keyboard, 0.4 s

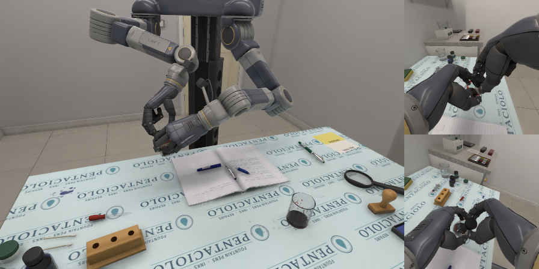R -110 306 558, 17 91 -37, -93 3 -36, 26, tips 5 26 123, 25 65 125, 7 69 126, -10 43 56, -22 42 51. L -101 339 545, -51 80 32, 70 17 69, 38, tips 19 -20 124, 24 -73 125, 5 -73 125, -10 -43 56, -22 -42 51. Camera 483, 1 49 87, 100 -2 0

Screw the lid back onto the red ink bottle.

R> w1 z10 thumb 9 -2 1 index -1 6 1 middle 0 3 0 ring 0 -2 7 little 0 -3 7 L> x15 thumb -2 3 2 index 1 -3 1 middle 0 -4 1
